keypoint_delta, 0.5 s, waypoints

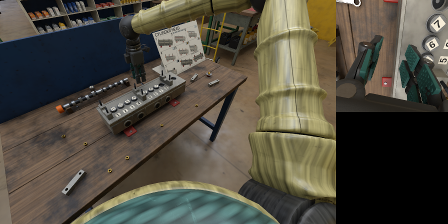R -152 419 647, 0 100 0, 49 0 -87, 41. Base. Camera 572, 0 73 68, 100 0 0

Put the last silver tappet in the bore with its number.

R305529547527500514469501489 B500500500
